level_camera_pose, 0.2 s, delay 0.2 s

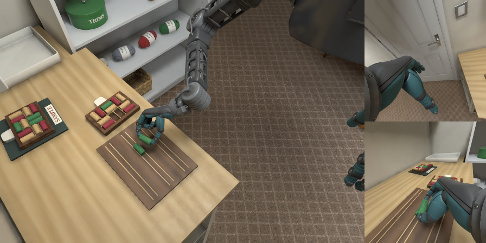R -128 740 461, -37 75 -54, -85 -4 52, 27, tips 15 16 124, 15 73 125, 6 44 67, -10 40 59. L 275 363 201, -12 99 1, 35 3 94, 96, tips 15 12 123, 21 -106 124, 4 -106 125, -13 -107 122. Base. Camera 817, 0 82 58, 100 1 0
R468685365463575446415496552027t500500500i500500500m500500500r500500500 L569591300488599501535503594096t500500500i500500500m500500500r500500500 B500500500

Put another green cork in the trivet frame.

R451684382456575450420492559012t501511498i501490498m500500496r500501498
